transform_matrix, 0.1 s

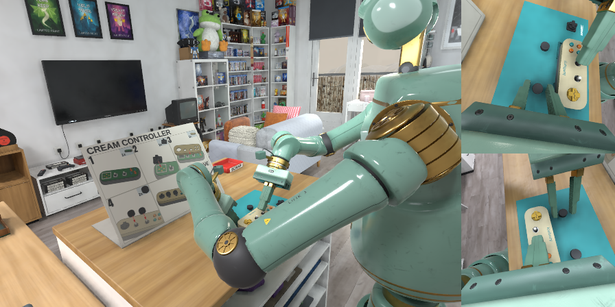R 401 30 917, 13 62 -78, 98 -19 1, 0. L 483 85 888, -13 -60 -79, -98 20 1, 32. Base. Camera 111 721 1317, 47 -83 -29, -88 -48 -4
right matrix: 0.144 0.981 0.126 0.401 0.763 -0.192 0.618 0.030 0.630 0.007 -0.776 0.917; gripper: 0.000
left matrix: -0.150 -0.980 -0.132 0.483 -0.778 0.199 -0.596 0.085 0.610 0.013 -0.792 0.888; gripper: 0.032
base: 0.000 0.000 0.000

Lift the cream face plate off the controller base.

right matrix: 0.151 0.981 0.120 0.401 0.771 -0.193 0.607 0.031 0.619 0.001 -0.785 0.907
left matrix: -0.149 -0.980 -0.133 0.484 -0.778 0.199 -0.596 0.085 0.610 0.014 -0.792 0.894
